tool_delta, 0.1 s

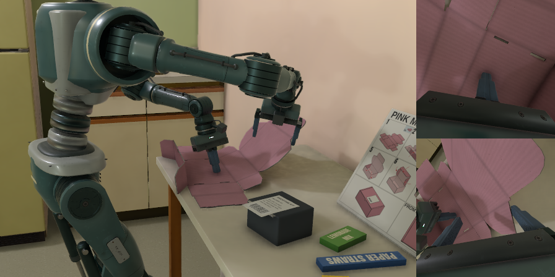R 209 398 1399, -8 92 39, 97 16 -18, 110. L 33 523 1447, 25 95 -17, -89 16 -42, 0. Base. Camera 1320, 0 28 96, 100 -1 0

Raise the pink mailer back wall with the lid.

R497478468516501494500 L496500513500500500501 B500500500
